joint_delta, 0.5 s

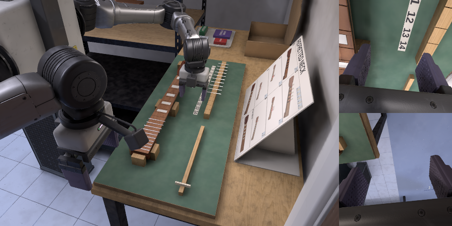R joints 117 68 -101 129 -74 94 -119, 380 -300 274, 0 0 -100, 0 -100 0, 94. L joints 73 50 -83 117 79 -90 -26, 453 218 92, -1 0 -100, 100 -2 -1, 69. Torso joints 335. Base. Camera 606 -572 638, -23 75 -62, 96 29 -1

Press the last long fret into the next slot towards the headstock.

R500500500500499500500500 L507552496358515538311500 B500500500
